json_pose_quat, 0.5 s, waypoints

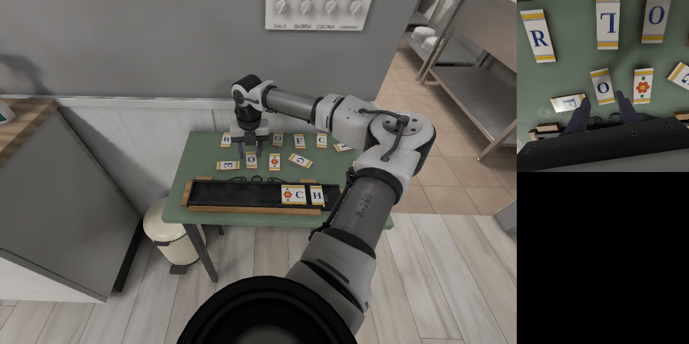R 778 77 46, 0 0 -100, 17 -98 0, 46. Camera 247 7 594, 64 5 -77, 8 -100 0
{"arm": {"position": [0.778, 0.077, 0.046], "rotation": [0.001, 0.996, 0.088, -0.002], "gripper": 0.046}}

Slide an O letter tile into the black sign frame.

{"arm": {"position": [0.784, 0.078, 0.044], "rotation": [0.001, 0.996, 0.088, 0.002]}}
